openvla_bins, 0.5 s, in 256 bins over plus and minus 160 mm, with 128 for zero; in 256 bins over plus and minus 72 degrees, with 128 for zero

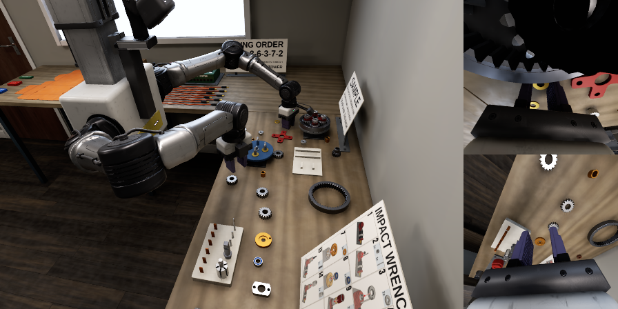R 14 29 861, 9 79 61, 82 -40 41, 32. L 270 -144 1325, 8 79 61, -68 49 -55, 27. Base. Camera 727, -8 -79 -61

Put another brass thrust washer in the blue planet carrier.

128 128 128 128 128 128 87 119 121 111 128 131 131 45 128 128 128
